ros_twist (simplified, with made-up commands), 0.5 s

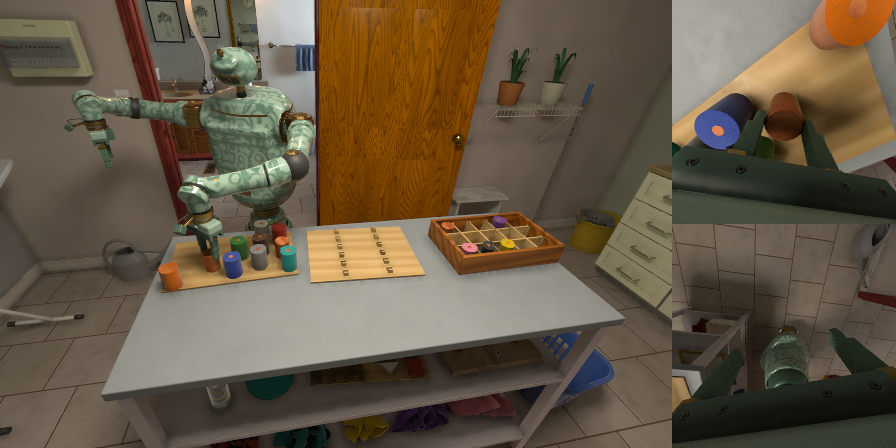R 371 -451 1032, -1 0 -100, -65 -76 1, 110. L 579 156 892, 1 0 -100, -24 -97 0, 46. Base. Camera 1184 771 1492, -80 -27 -53, -34 94 2

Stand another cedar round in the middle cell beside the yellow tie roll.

right_twist: {linear: {x: 0.000, y: 0.000, z: 0.000}, angular: {x: 0.00, y: 0.00, z: 0.00}}
right_gripper: {position: 0.110}
left_twist: {linear: {x: 0.001, y: 0.002, z: 0.069}, angular: {x: 0.00, y: 0.00, z: 0.00}}
left_gripper: {position: 0.041}
cmd_vel: {linear: {x: 0.000, y: 0.000}, angular: {z: 0.000}}
